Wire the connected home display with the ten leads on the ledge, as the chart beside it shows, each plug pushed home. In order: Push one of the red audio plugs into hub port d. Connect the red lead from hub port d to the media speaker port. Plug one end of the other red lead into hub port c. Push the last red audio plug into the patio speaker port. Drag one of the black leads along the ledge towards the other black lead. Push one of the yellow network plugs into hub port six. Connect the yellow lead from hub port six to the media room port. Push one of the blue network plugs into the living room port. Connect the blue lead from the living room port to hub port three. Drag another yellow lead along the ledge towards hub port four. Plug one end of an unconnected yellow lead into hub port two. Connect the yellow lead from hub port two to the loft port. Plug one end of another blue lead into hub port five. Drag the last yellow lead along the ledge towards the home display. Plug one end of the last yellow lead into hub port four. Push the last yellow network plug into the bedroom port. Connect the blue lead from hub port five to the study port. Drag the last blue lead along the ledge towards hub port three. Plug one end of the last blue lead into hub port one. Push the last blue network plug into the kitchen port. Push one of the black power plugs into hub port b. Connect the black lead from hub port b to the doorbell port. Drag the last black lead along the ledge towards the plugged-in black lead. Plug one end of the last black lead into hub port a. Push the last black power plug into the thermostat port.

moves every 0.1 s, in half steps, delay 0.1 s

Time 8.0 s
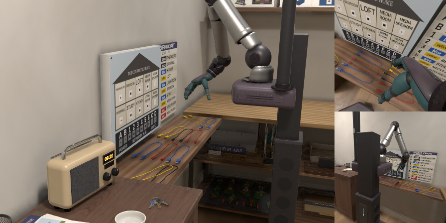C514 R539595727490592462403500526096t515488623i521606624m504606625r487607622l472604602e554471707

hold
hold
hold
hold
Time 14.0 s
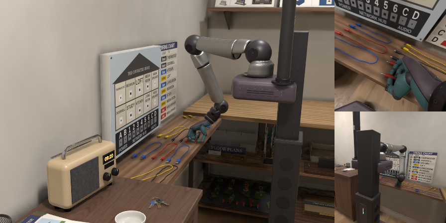C514 R538657722491592462403500525001t518534605i519557607m506543571r490540563l479539557e534532735

Rm500500497r500500497l500500498
Rm500500497r500501498l500501498
hold
hold
R501492499t500504498i501495498r500501499
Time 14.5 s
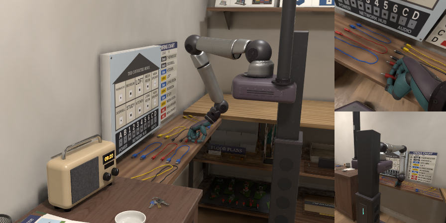C514 R538657722491592462403500525001t518534606i518557608m506544567r490541560l479540554e534532735

R500484500t501507497i502492496m500501499l500500499
R497474500500506500500t501509496i502491495m500501498r500501498l500501498
R494466502501510501500i502491495m500500497r499501498
R490462504500518500500t501510496i501491495m500500497r499501498l500501498
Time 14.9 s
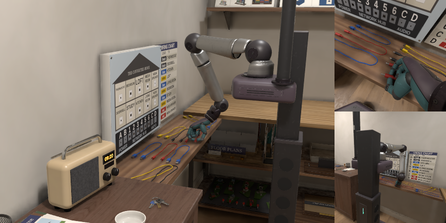C514 R537653722489592463404500528000t518535606i520556608m506544565r490542558l478541552e535528735

R486464505499524501500m500501498r500501498
R480470504499532501500r500501498
R476474506500536500500
R471478507500542500500
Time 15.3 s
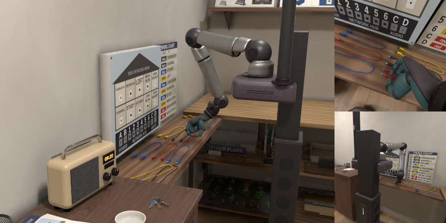C514 R534648723483592464410500543001t517535606i519556608m506545563r490543556l478542551e535522735

R470478508500546500500
R470482508500548500500
R470482508500548500500
R468482507500548500500
